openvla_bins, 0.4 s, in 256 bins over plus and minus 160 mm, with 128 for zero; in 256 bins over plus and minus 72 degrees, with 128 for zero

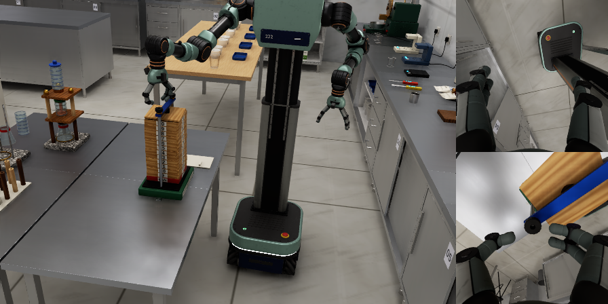R -283 -200 1779, -5 89 45, 68 -31 67, 48, tips 0 -33 130, 12 32 130, -12 32 130. L 525 -145 2189, -4 89 45, -89 -24 39, 126, tips 0 75 145, 12 -74 147, -12 -74 147. Base. Camera 1085, 4 -89 -45

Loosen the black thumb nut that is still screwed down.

128 125 127 128 127 128 98 128 128 128 128 128 128 128 128 128 128 125 126 128 128 128 255 128 128 128 128 128 128 128 128 128 128 128 128
